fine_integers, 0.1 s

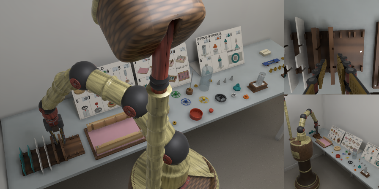R 679 126 105, 0 0 -100, -42 -91 0, 25. Base. Camera -242 515 1317, 46 -55 -69, -77 -64 0
67860,12619,10469,-30667,6759,48,2537,0,0,0

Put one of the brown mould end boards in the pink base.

67813,12537,9305,-30668,6761,48,2537,-4,-2,2
